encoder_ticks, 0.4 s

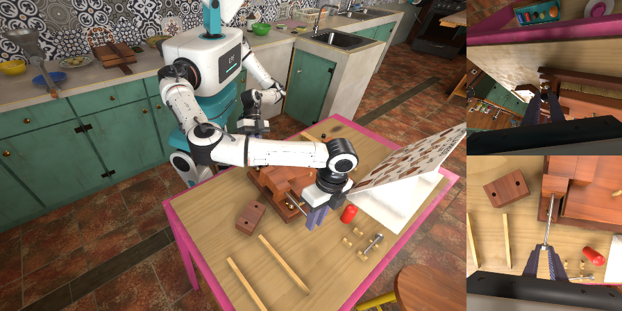R joints 84 44 -80 62 -99 92 -126, 588 -383 95, 4 -3 -100, 60 80 0, 21. L joints 49 3 -79 115 20 -75 71, 354 -208 87, 41 -63 -66, 56 74 -37, 19. Torso joints 385. Base. Camera 505 -794 678, -29 67 -68, 91 41 1
3004,2552,1141,2753,920,3089,616,21,2600,2078,1144,3353,2281,1196,2854,19,385,0,0,2048

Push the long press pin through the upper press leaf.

3000,2566,1142,2790,922,3092,639,0,2600,2078,1144,3353,2281,1196,2855,0,385,0,0,2048
